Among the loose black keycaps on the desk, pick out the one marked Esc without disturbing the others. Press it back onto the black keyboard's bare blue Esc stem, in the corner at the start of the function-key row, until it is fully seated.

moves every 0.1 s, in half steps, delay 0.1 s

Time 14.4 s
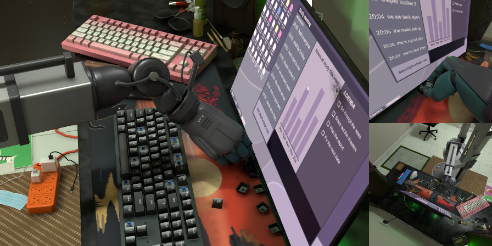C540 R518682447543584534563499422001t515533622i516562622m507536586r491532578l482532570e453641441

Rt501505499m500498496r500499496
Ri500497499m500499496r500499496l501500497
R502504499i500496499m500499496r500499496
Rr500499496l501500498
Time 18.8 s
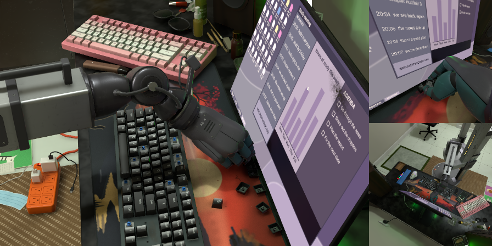C540 R519683447540584537572497430001t515534622i516564623m507536586r492531577l482532570e453642437

R499498498r500499496
R499494498m500499497r500499496l501500498
R499490498t501504499m500499498
R499488498
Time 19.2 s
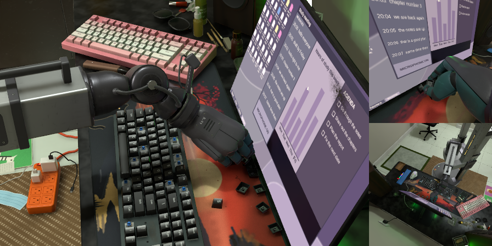C540 R518682447540584537572497430000t515534622i515564622m507535582r492530574l482531566e453641437

R498484497
R498484497
hold
hold
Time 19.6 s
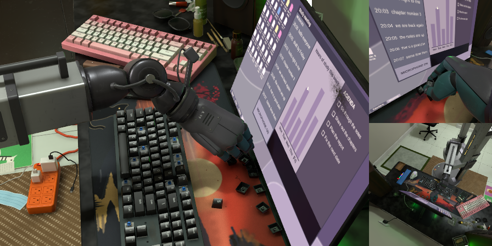C540 R518678447540584537572496430000t516535622i515564622m507534581r492530573l483531566e452639437

hold
R497494499498500501500
R494486502493498504500
R493488504485494507500
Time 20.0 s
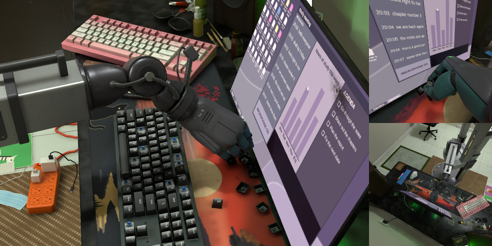C540 R518677447539585536572496430000t516535622i515564622m507534581r492530573l483531566e452638437

R495494508480492510500
R496496512475490514500
R495496515469488515500
R495498515468486516500
